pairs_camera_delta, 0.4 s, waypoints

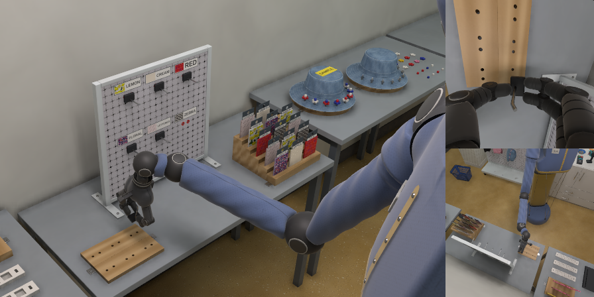R -293 220 1833, -24 66 71, -65 -65 39, 20, tips 0 -26 160, 15 16 161, -15 17 160. Base. Camera 2076, 5 -83 -56

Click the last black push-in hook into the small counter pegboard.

position x=+80 y=-100 z=+65 rotation rx=+20.1 ry=-10.6 rz=+16.8 grip=-15 thumb thumb_x=+0 thumb_y=+3 thumb_z=-2 index index_x=+0 index_y=-4 index_z=-2 middle middle_x=+0 middle_y=-3 middle_z=-1 | base forward=+0 left=+0 turn_left=+0.0
